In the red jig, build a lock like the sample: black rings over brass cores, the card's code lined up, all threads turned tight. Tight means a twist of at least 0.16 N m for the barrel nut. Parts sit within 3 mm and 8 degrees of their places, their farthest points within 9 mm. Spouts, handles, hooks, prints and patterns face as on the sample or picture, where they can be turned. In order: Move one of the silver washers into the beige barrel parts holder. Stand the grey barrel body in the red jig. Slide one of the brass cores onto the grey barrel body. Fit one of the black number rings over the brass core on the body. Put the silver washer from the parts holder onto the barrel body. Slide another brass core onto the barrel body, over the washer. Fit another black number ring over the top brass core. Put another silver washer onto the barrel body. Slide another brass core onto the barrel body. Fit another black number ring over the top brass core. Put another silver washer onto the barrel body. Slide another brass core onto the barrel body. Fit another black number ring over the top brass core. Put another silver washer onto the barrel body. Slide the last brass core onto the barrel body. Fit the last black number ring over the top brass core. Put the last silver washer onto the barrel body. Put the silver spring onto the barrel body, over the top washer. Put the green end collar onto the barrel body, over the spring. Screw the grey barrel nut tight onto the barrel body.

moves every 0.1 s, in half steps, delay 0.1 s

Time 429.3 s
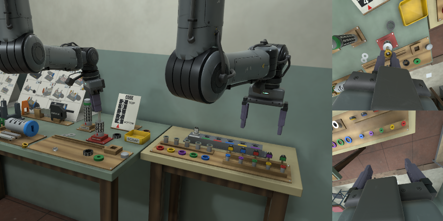C516 R575566439500600500590500457094e516517371 L434579511514599509555500416019e410517418

hold
hold
hold
L500514500
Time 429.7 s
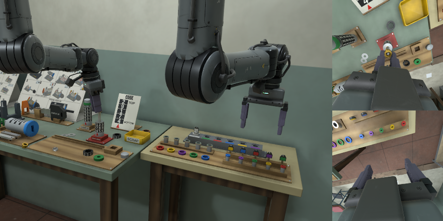C516 R575566439500600500590500457094e516517371 L434579511514599509555500416019e410517418

L500528500
L500536500
L500542500
L500534500
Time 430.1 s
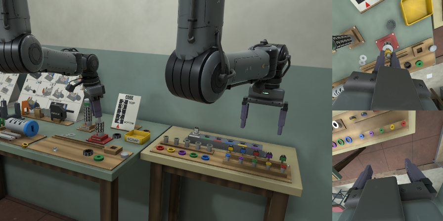C516 R575566439500600500590500457094e516517371 L434586511514599509555500416019e408517419

L500522500500500500510
L500510500500500500509
hold
hold
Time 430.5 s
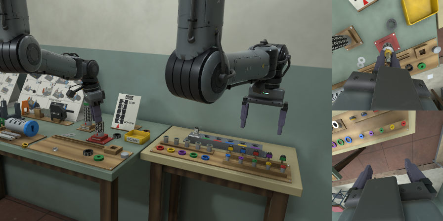C516 R575566439500600500590500457094e516517371 L434590511514599509555500416019e407517420

hold
hold
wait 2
L496482498500500500517
L493460496500498500500
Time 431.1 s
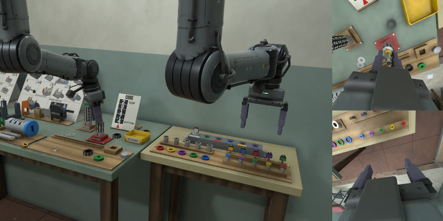C516 R575566439500600500590500457094e516517371 L434590511514599509555500416028e407517420

L490436493497490501500
L492420494495482502500
L504430502494478504500
L520448513494474504500
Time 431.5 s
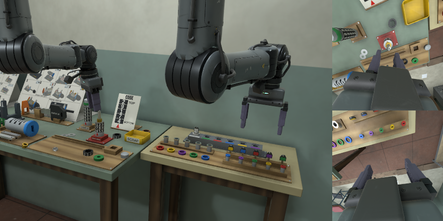C516 R575566439500600500590500457094e516517371 L432575510512599508563499422044e411517417

L545470530494466504500
L566494543491460504500
L568532544491458504500
L557568538493456505500
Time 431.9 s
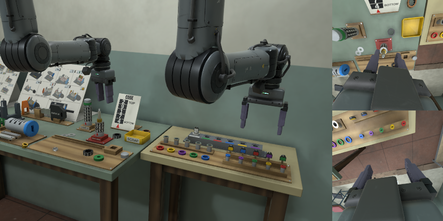C516 R575566439500600500590500457094e516517371 L443571517507600505582497442045e410517426

L537592524492454507500
L524598515495456506500
L513594509495466504500
L507582504498478504500
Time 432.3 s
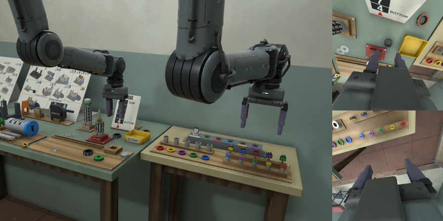C516 R575566439500600500590500457094e516517371 L451591522501600501596499472045e413515440

L504558502500488500500
L503536499
L500518500
L500508500
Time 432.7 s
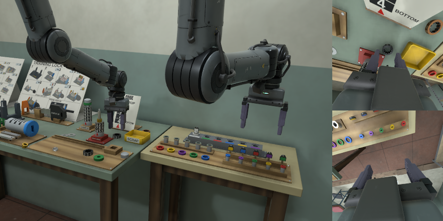C516 R575566439500600500590500457094e516517371 L451602522500600500598500480045e417513446

hold
hold
hold
L500510500
L500522500
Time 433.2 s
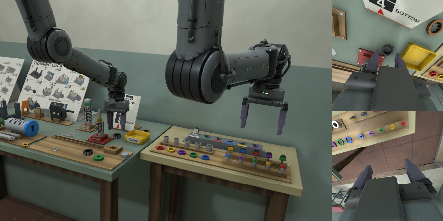C516 R575566439500600500590500457094e516517371 L451603522500600500598500480045e417513446

L502530501
L502532501
L500526500
L500518500
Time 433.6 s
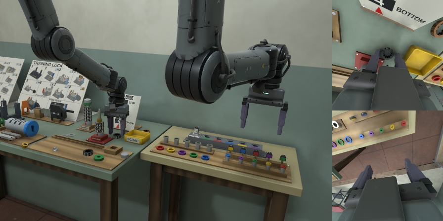C516 R575566439500600500590500457094e516517371 L452609523500600500598500480045e419511450

L498510499
hold
hold
L500500500499500502460
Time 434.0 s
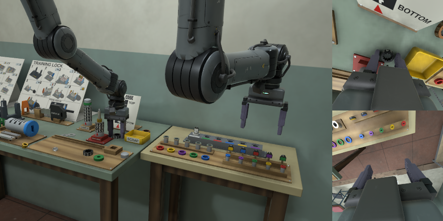C516 R575566439500600500590500457094e516517371 L451611522500600500598500480045e419510451

L500500500499500502460
L501500503500500500460
L500500500
L500500500500500500462
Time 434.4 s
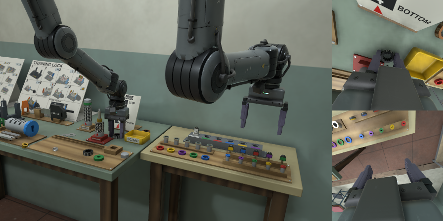C516 R575566439500600500590500457094e516517371 L451612523500600500598500480035e420510452

hold
hold
hold
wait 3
L500482500
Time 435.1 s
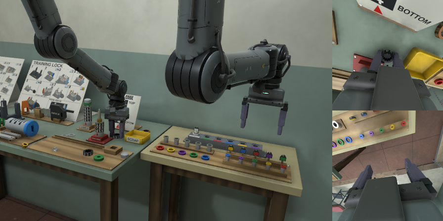C516 R575566439500600500590500457094e516517371 L452612523500600500598500480034e420510452

L500460500500502500500
L500434500500510500500
L498412499500518500500
L493400496500524500500
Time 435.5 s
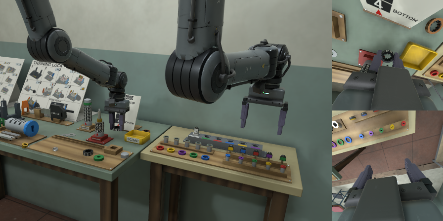C516 R575566439500600500590500457094e516517371 L452600523500600500597500475034e417512447

L487398491500528500500
L472406481500530500500
L456420471497530501500
L444448465497524501500
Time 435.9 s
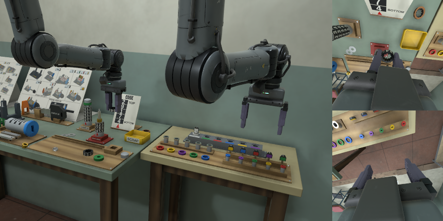C516 R575566439500600500590500457094e516517371 L447578520500600501589500455034e411515438

L444474465500518500500
L455494470
L471504483
L488506494
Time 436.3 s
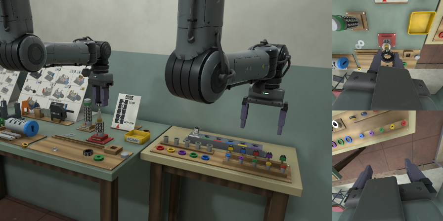C516 R575566439500600500590500457094e516517371 L436573512500600501584500445034e406517427

L496504498
hold
L499500502500502500500
hold
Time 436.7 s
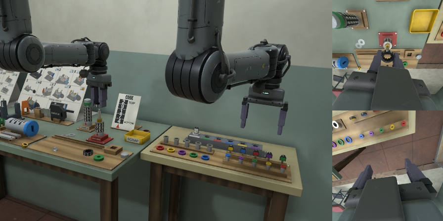C516 R575566439500600500590500457094e516517371 L435574512500600500584500445034e406517426

hold
L501516498
L501532498
L498534499
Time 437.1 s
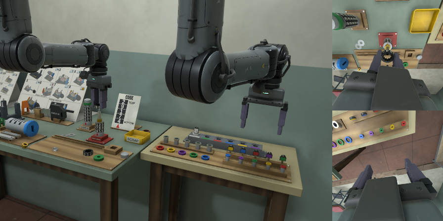C516 R575566439500600500590500457094e516517371 L435577512500600500583500445034e406517426

L500526500
L500514500
L500506500
hold
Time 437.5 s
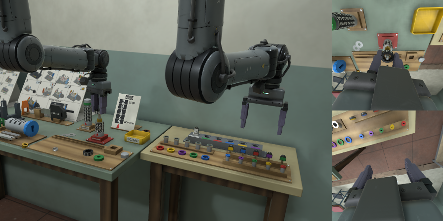C516 R575566439500600500590500457094e516517371 L435581512500600500583500445034e405517427

hold
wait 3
L500510500
L502522501
L502526501
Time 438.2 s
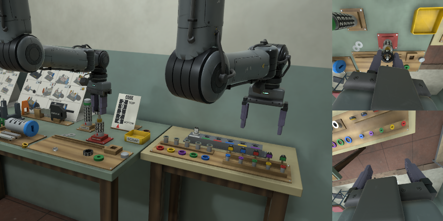C516 R575566439500600500590500457094e516517371 L435582512500600500583500445034e405517427

L501524498
L498516499
L500510500
L500506500
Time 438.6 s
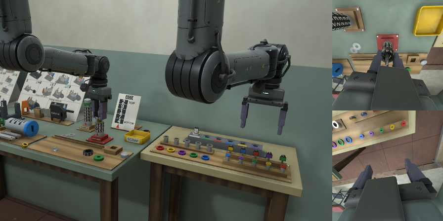C516 R575566439500600500590500457094e516517371 L435587512500600500583500445034e405517428

L500504500
hold
hold
L500500500
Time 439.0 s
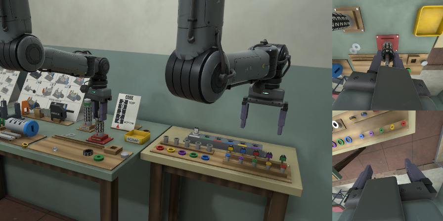C516 R575566439500600500590500457094e516517371 L435588512500600500583500445034e405517428

hold
L500502500
L500510500
L500514500500500500510
L500510500
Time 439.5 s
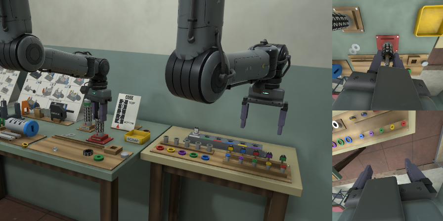C516 R575566439500600500590500457094e516517371 L435590512500600500583500445034e405517428

hold
hold
hold
hold
L500484500
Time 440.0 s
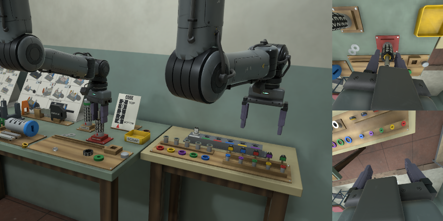C516 R575566439500600500590500457094e516517371 L435591512500600500583500445044e405517429

L498468499
L493464492
L485464486500504500500
L462462483499512502500
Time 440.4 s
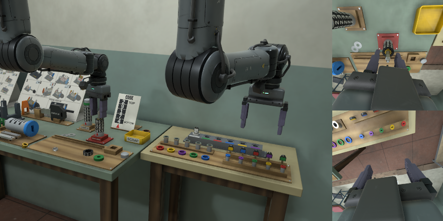C516 R575566439500600500590500457094e516517371 L434584511500600501583500444044e405517427

L435464487499518502497
L419482505500524500500
L415504526500526500500
L422526539500526500500
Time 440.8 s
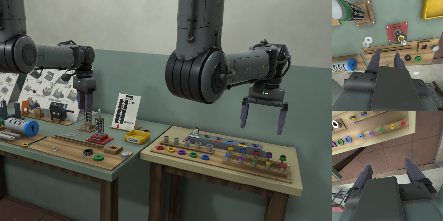C516 R575566439500600500590500457094e516517371 L419579510500600500573500432041e404517421

L429544542501526503500
L441562540501524503500
L454572533502522501500
L473570522500518500500
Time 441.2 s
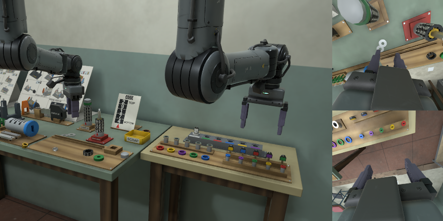C516 R575566439500600500590500457094e516517371 L405590519499600501559501419041e400517430

L486562511500512500500e485494528
L494546504
L499530502
L499514502
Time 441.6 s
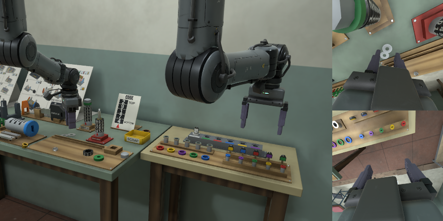C516 R575566439500600500590500457094e516517371 L402602521500600500553501415041e396515437

hold
hold
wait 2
L500510500
L500522500
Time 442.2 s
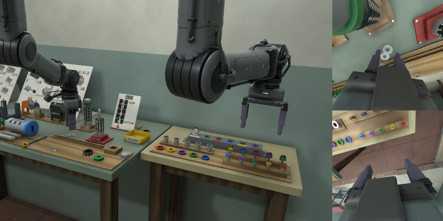C516 R575566439500600500590500457094e516517371 L402603522499600501553501415041e396515438

L502530501
L502532501
L500526500
L498518499
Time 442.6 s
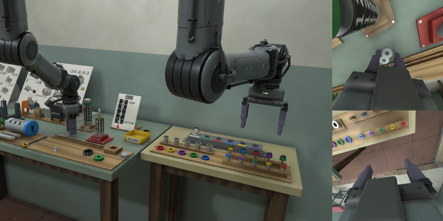C516 R575566439500600500590500457094e516517371 L402609522500600501553501415041e395515441

L500510500
hold
L502502501502500501460
hold
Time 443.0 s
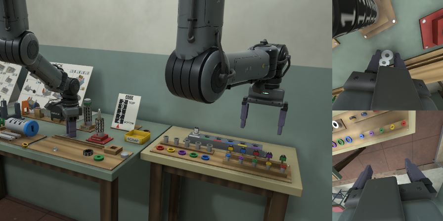C516 R575566439500600500590500457094e516517371 L402612522500600501553501415041e395514442

hold
L502502501500500500500
hold
hold
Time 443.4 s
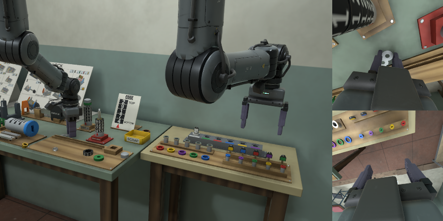C516 R575566439500600500590500457094e516517371 L402612521500600500553500415031e395514442

hold
hold
hold
hold
L499486497
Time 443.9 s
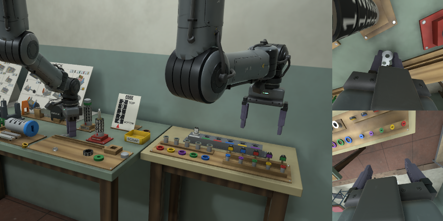C516 R575566439500600500590500457094e516517371 L402612522499600501553501415031e395514442

L502466496
L511438497501496498500
L521418495501488498500
L534412490501482498500
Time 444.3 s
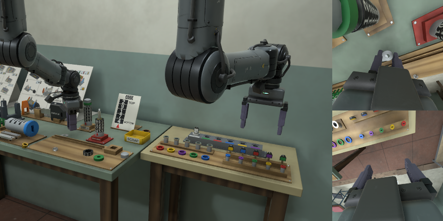C516 R575566439500600500590500457094e516517371 L404601521500600502555501416031e396515437

L547414488499480497500
L556420484499478497500
L563424483500476496500
L571432480500476496500
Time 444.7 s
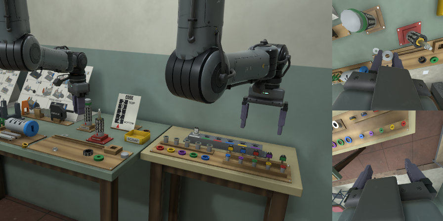C516 R575566439500600500590500457094e516517371 L414583518502600502568501426031e403517429

L574440479499478497500
L570452482501484498500
L562466484501490498500
L545482487
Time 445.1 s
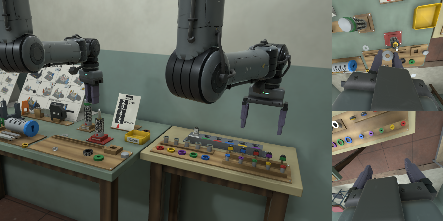C516 R575566439500600500590500457094e516517371 L430570514503600503578500437031e407517424

L529492492498498499500
L513498496
hold
hold
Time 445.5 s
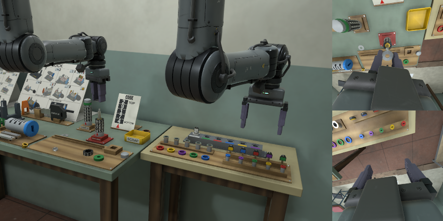C516 R575566439500600500590500457094e516517371 L435569512504600503579499438031e408517424

hold
L502500501
hold
L500500500
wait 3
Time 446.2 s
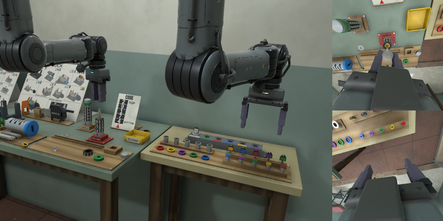C516 R575566439500600500590500457094e516517371 L435569512504600503579499438031e408517424

L500514500
L500526500501500498500
L500530500
L500530500
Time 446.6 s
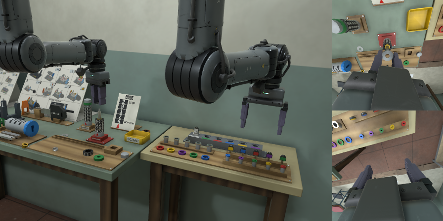C516 R575566439500600500590500457094e516517371 L435573512504600503579498438031e408517424

L500530500
L498528499
L498520499
L500512500
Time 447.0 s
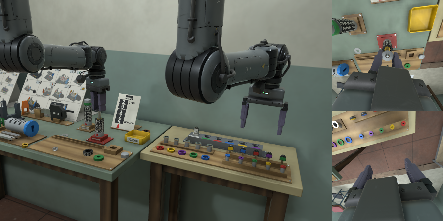C516 R575566439500600500590500457094e516517371 L435579512504600503579498438031e407517424

L502506501
L500504500
hold
hold
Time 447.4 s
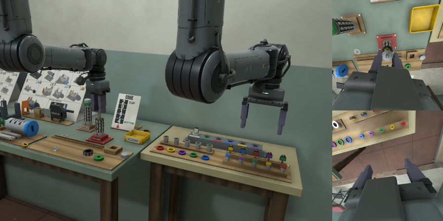C516 R575566439500600500590500457094e516517371 L435580512504600503579498438031e407517424

hold
L500516500
L500532500
L500534500
L500528500500500500512
